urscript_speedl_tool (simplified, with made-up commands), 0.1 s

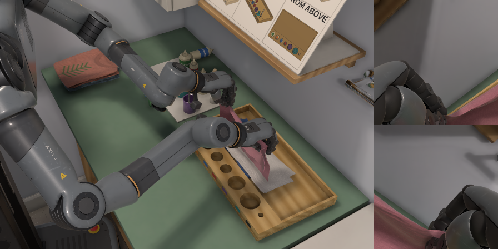R 198 845 805, 33 93 17, 82 -37 43, 0, tips 16 38 124, 24 51 125, 6 50 125, -13 48 121. L 118 829 968, 33 93 18, -82 38 -43, 0, tips 17 -39 123, 24 -49 124, 6 -49 123, -13 -47 121. Camera 991, -1 69 72, 100 1 0

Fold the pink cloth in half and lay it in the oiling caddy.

right: speedl(in_tool([0.000, 0.016, 0.029, 0.00, 0.00, 0.00]), a=5)
right: rq_move(255)
right: set_thumb([0.000, 0.000, 0.000])
right: set_index([0.000, 0.000, 0.000])
right: set_middle([0.000, 0.000, 0.000])
right: set_ring([0.000, 0.000, 0.000])
left: speedl(in_tool([0.003, -0.014, 0.024, 0.00, 0.00, 0.00]), a=5)
left: rq_move(255)
left: set_thumb([0.000, 0.000, 0.000])
left: set_index([0.000, 0.000, 0.000])
left: set_middle([0.000, 0.000, 0.000])
left: set_ring([0.000, 0.000, 0.000])
